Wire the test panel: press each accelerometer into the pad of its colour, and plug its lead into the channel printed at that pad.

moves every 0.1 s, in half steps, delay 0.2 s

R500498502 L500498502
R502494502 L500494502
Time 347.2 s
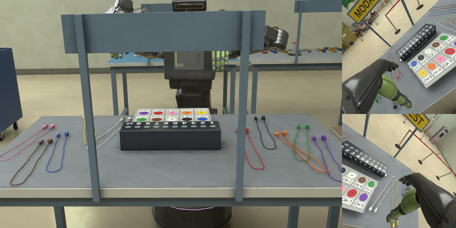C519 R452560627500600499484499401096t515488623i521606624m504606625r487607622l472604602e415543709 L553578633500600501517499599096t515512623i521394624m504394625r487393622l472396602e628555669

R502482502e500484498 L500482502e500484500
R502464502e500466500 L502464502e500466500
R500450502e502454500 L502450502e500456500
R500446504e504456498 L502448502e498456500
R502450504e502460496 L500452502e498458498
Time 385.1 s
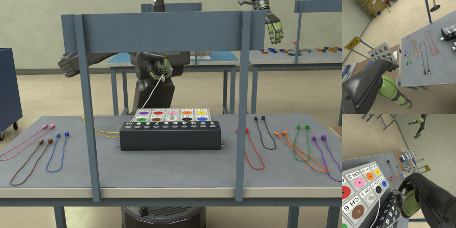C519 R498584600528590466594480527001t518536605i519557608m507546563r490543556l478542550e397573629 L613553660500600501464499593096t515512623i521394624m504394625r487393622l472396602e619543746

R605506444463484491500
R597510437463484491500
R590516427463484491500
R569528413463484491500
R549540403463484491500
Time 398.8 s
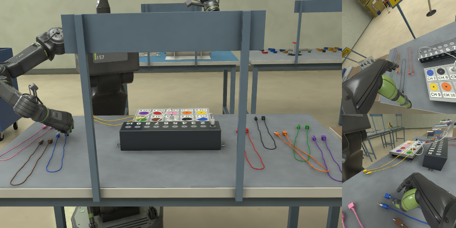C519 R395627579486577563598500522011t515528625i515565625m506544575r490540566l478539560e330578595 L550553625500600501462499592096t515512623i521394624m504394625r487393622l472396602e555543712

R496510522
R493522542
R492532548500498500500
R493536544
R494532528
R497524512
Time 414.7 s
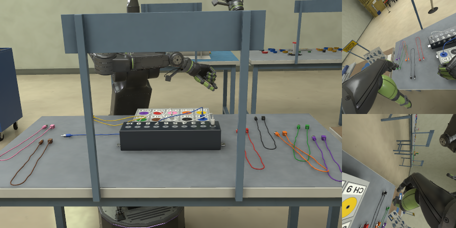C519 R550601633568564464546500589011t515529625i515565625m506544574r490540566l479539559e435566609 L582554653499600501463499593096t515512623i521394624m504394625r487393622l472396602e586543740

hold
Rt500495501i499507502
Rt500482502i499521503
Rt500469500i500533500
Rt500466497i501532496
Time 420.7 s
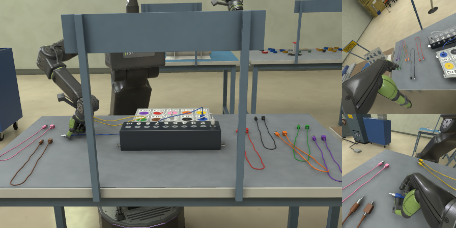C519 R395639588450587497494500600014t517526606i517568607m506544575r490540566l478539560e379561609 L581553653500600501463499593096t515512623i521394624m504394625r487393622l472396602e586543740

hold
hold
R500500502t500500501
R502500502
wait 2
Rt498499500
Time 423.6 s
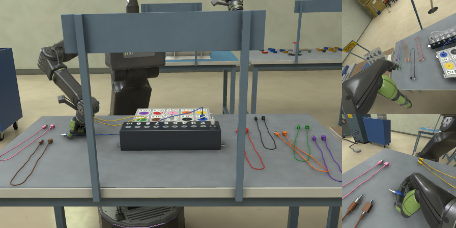C519 R395640588450587497494499600000t519536606i518557608m507544567r490540559l479540554e380562608 L581553653500600501463499593096t515512623i521394624m504394625r487393622l472396602e586543740

R525402494492510479500t501517488i504479486r500501497e469432506
R531390492488512475500t501514492i504483490m500500497l500501498e463434511
R535386493488514473500t501517489i504481487m500501498r499501499e467446516
R541386493488514471500t502520487i505479485r499502500
R547390492488514471500t502523484i505477482m500501500
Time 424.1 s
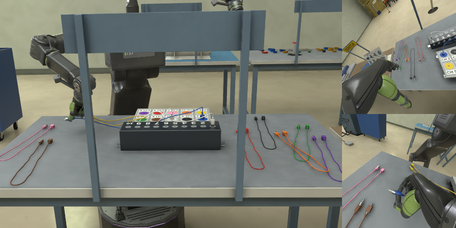C519 R400622587460591494499506600000t518535606i519557608m507544563r490541556l478541551e372549610 L581554653500600501463499593096t515512623i521394624m504394625r487393622l472396602e586543740

R561402493486516469500t503525482i506475480m500501501
R575414492486516467500t504528479i507473477l500500501
R591434493486516467500
R603452494486516467500t503526481i506474478
R611474494486514469500
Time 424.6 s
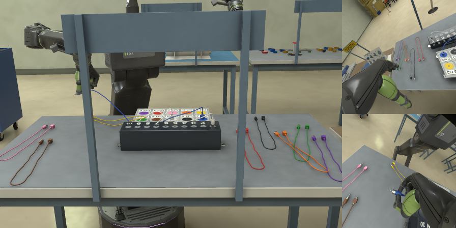C519 R415594584485598486516516597001t518535606i519557608m507545562r490543556l478542550e367539614 L581553653500600501463499593096t515512623i521394624m504394625r487393622l472396602e586543740

R615488495486514471500t503527480i507473477
R615498497486514471500
R615500497486514471500
R617502497486512471500
R617502497486512471500
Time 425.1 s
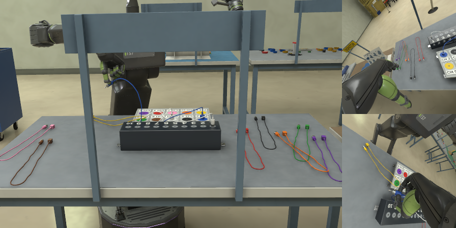C519 R445584581510596474535521591001t518535606i518557608m507545562r490543556l478542551e375538610 L581553653500600501463499593096t515512623i521394624m504394625r487393622l472396602e586543740

R617504497486514469500
R617504495486514469500
R617506495486514471500
R617504495486514471500
R617504495486512471500
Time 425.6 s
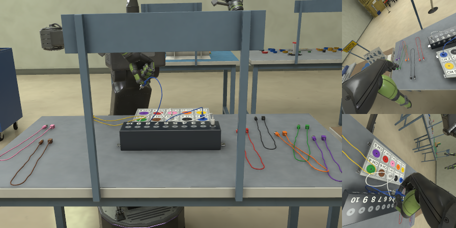C519 R478584580531587461551520584001t518535606i518557608m507545562r490543556l478542551e387541605 L581553653500600501463499593096t515512623i521394624m504394625r487393622l472396602e586543740

R617504495486512471500e569512491
R615508487484514469500
R610514474484516467500
R592528451484514467500
R570540427484514469500
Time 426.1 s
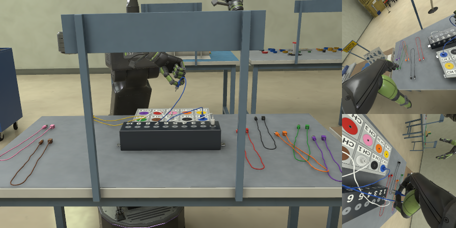C519 R514585576547569445567513573001t518535606i518557608m507545562r490543556l478542551e405545602 L581553653500600501463499593096t515512623i521394624m504394625r487393622l472396602e586543740

R549544413484514471500
R532544418486512475500
R514544445491508483500
R502540474
R499524492496502498500t504526481i507474478
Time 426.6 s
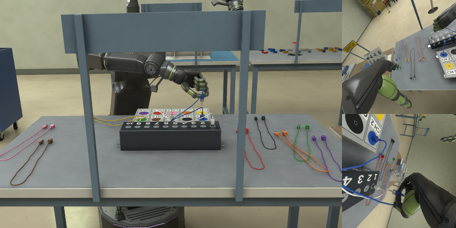C519 R533593557555548432578501563001t518535606i518557608m507545562r490543556l478542551e421562605 L581554653500600501463499593096t515512623i521394624m504394625r487393622l472396602e586543740

Rt503522485i506477482m500500499r500501499l500501499
R496502502t502518489i505480486m500501498r500501498l500501498
Rt501514492i504484490
R496500502t501513493i503485491l501500500
R494510502500500498500m500499501r500500501
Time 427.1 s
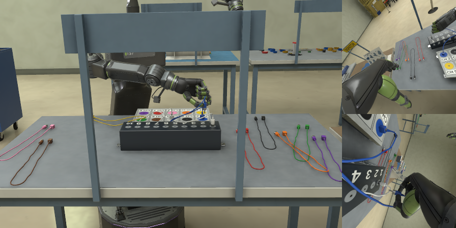C519 R534598554555544429579500562001t518535606i518557608m507546561r490544555l477543550e423568607 L581553653500600501463499593096t515512623i521394624m504394625r487393622l472396602e586543740

R492522501500500494500
R490534499500500494500t501515492i503484491l500499501
R490538499500500496500
R494534502
R498524502
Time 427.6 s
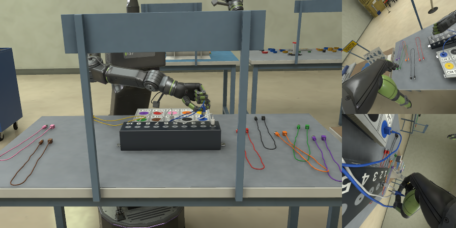C519 R533603553556543429579498561001t518534606i519556608m507545562r490544555l478542550e423573608 L581554653500600501463499593096t515512623i521394624m504394625r487393622l472396602e586543740

R498514502500500498500
R498510504
R498510502
R498508502
R496504502
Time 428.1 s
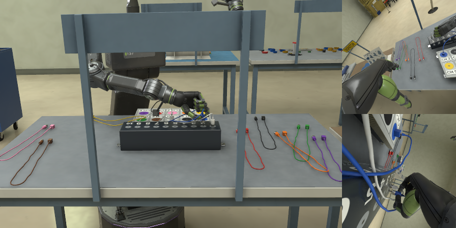C519 R532610553557543430579496562001t518534606i518556609m507545562r490544556l478542550e424579610 L581554653500600501463499593096t515512623i521394624m504394625r487393622l472396602e586543740

Rt502518490i504482488m500500501
Rt501515492i503484490l501500500
hold
Rt502519489i504481487
R496502500t502522486i504478484
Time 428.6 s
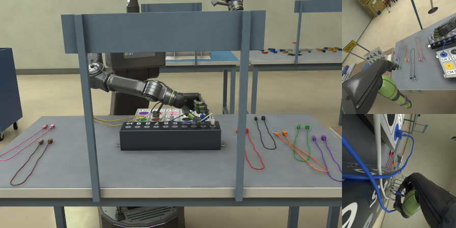C519 R533612553557543430579496561001t518534606i519556609m507545562r490544556l478542550e424580611 L581553653500600501463499593096t515512623i521394624m504394625r487393622l472396602e586543740

R496506500t503525483i505476481
R496510500t503527481i506474478
R496510500t504529478i507472475
R496510500i507472476
R496512500
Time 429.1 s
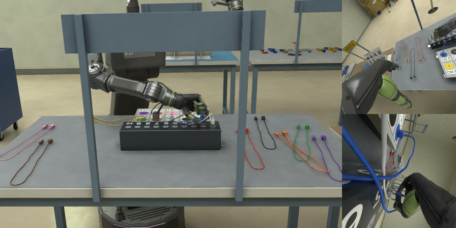C519 R532613553557543430579496561001t518535606i519556609m507545563r490544556l478542550e425581611 L581553653500600501463499593096t515512623i521394624m504394625r487393622l472396602e586543740

R496516500
R494518500
R494518500
R494518500
R494522500
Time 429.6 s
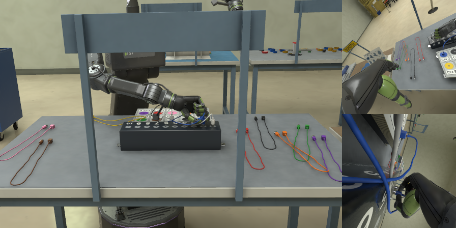C519 R532614553557543430579496562000t517536606i518557609m507545563r490544556l478542550e425582612 L581553653500600501463499593096t515512623i521394624m504394625r487393622l472396602e586543739

R494526498
R494528498
R494530498
hold
hold
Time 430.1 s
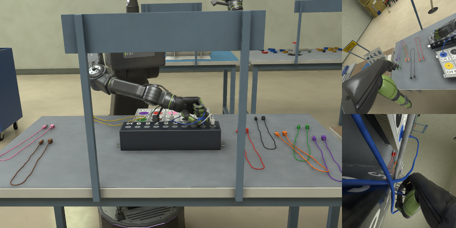C519 R532615553557542429579496561000t515537605i518558609m507545563r490544556l478542550e426583613 L581553654500600501463499593096t515512623i521394624m504394625r487393622l472396602e586543739

hold
R494512498t507524483i507471478m500500501r500499501l500500501
R494500498t506514493i504482488m500499504r500498504l501499503
R494498498t504499500i501499497m500499508r500498507l501498507
R492498499t503492501i499507499m500499510l501498507
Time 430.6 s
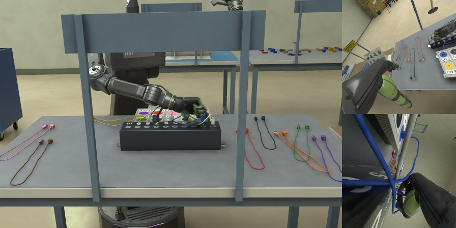C519 R532616553557543430579496562000t514537605i518558609m507545563r490543556l478542551e426583613 L581553653500600501463499593096t515512623i521394624m504394625r487393622l472396602e586543739

R483488509498500500500t503491502i499508500m500499508
R474470524t502491502i499507500r500500502l500499503
R467448538t501494501i500503500r500500502
R462434545t500499500i500499500r500500502
R467428542500500500500t499502500
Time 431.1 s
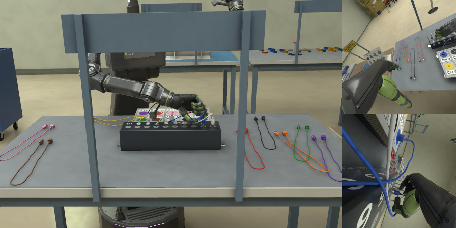C519 R530613555557543430579497561011t518528607i517566608m507543574r490541563l479539558e420580610 L581554653499600501463499593096t515512623i521394624m504394625r487393622l472396602e586543739

R474432532r500499501
R482446523r500499501
R489462513
R493480508
R496492504
